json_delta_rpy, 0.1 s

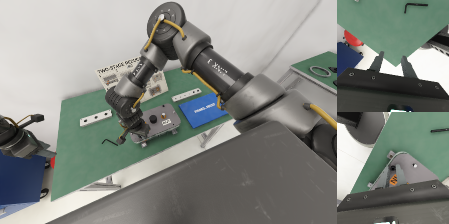R 384 16 109, 0 0 -100, 64 77 0, 18. L 430 380 192, 0 -1 -100, -85 -53 1, 48. Base. Camera 117 -27 665, 53 -22 -82, -38 -92 0

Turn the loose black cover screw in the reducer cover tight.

{"right": {"position": {"x": 0.1, "y": 0.0, "z": 0.0}, "rotation": {"roll": 0.1, "pitch": 0.4, "yaw": 2.6}, "grip": 0.00}}
